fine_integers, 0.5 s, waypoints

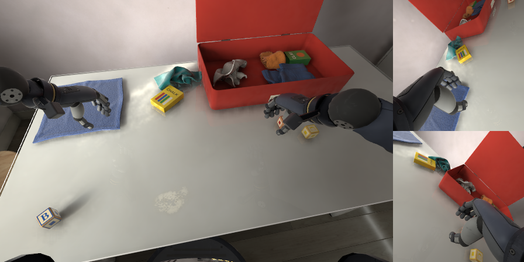R 470 -231 97, 10 4 -99, 95 30 11, 45, tips 15 16 124, 21 77 125, 4 77 125, -13 78 122, -27 79 109. L 481 292 103, 1 -1 -100, -85 53 -2, 42, tips 15 -18 124, 21 -76 125, 4 -75 125, -13 -76 122, -28 -78 109. Base. Head 0 54. Camera 123 0 531, 59 0 -81, 0 -100 0
47004,-23085,9715,18192,24847,1401,4530,1524,1643,12420,2089,7693,12522,386,7652,12508,-1268,7761,12171,-2711,7937,10922,48137,29222,10314,-15130,27423,-203,4207,1494,-1830,12445,2082,-7564,12530,410,-7510,12542,-1272,-7610,12150,-2792,-7806,10881,0,0,0,-11,9409

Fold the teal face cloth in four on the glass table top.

47016,-23096,9690,18194,24852,1403,4533,1534,1637,12417,2087,7698,12501,381,7705,12556,-1271,7743,12168,-2717,8008,10960,65896,21687,10315,-15293,26913,-1126,4188,1484,-1844,12445,2084,-7550,12530,408,-7504,12546,-1274,-7595,12149,-2786,-7790,10882,18,0,4,-38,9398
